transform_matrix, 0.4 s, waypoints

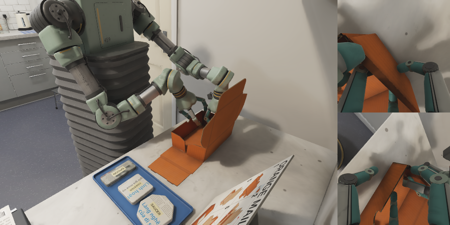R 452 104 58, 39 39 -83, 92 -11 37, 81, tips 0 -47 147, 43 26 146, -41 24 146. L 542 123 18, 1 0 -100, 25 97 0, 6, tips 0 16 130, 6 -6 128, -7 -6 129. Base. Camera 727 -672 538, -42 76 -49, 88 48 -1
right matrix: -0.056 0.921 0.386 0.452 0.913 -0.110 0.394 0.104 0.405 0.374 -0.834 0.058; gripper: 0.081; thumb: 0.000 -0.047 0.147; index: 0.043 0.026 0.146; middle: -0.041 0.024 0.146
left matrix: -0.967 0.253 0.007 0.542 0.253 0.967 0.002 0.123 -0.006 0.004 -1.000 0.018; gripper: 0.006; thumb: 0.000 0.016 0.130; index: 0.006 -0.006 0.128; middle: -0.007 -0.006 0.129
base: 0.000 0.000 0.000

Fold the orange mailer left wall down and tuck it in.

right matrix: -0.054 0.922 0.384 0.448 0.915 -0.108 0.388 0.088 0.400 0.372 -0.838 0.033; gripper: 0.073; index: 0.039 0.022 0.147; middle: -0.041 0.024 0.147
left matrix: -0.967 0.254 -0.001 0.540 0.254 0.967 0.002 0.124 0.002 0.002 -1.000 0.013; gripper: 0.000; thumb: 0.000 0.010 0.128; index: 0.005 -0.003 0.127; middle: -0.005 -0.003 0.127
